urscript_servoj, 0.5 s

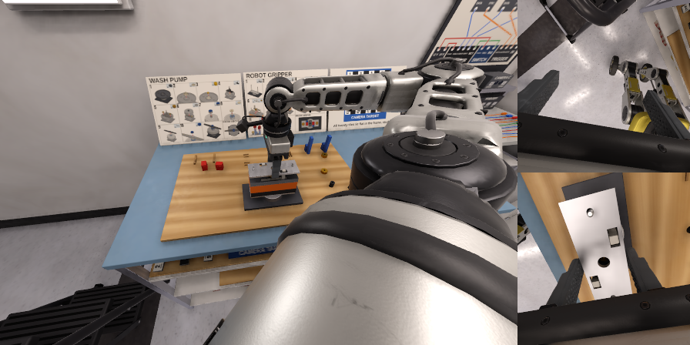R joints 75 95 -81 127 -92 85 -15, 299 -385 151, 0 0 -100, 73 -68 0, 56. L joints 15 119 12 114 128 -101 27, 288 365 388, 0 0 -100, 0 -100 0, 110. Torso joints 447. Base. Head -51 45. Camera 92 -63 502, 45 -55 -70, -77 -63 0
servoj([1.3157, 1.6567, -1.4079, 2.2153, -1.6131, 1.4826, -0.2590]) # right
rq_move(126) # right
servoj([0.2533, 2.0833, 0.2095, 1.9937, 2.2353, -1.7598, 0.4779]) # left
rq_move(0) # left
set_torso([0.447])
set_base([0.000, 0.000, 0.0000])
set_head([-0.8848, 0.7810])

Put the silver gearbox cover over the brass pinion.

servoj([1.2677, 1.6429, -1.4472, 2.1993, -1.6585, 1.4134, -0.2591]) # right
rq_move(149) # right
servoj([0.2418, 2.0901, 0.2164, 1.9907, 2.2385, -1.7551, 0.4778]) # left
set_base([0.000, 0.000, 0.0001])
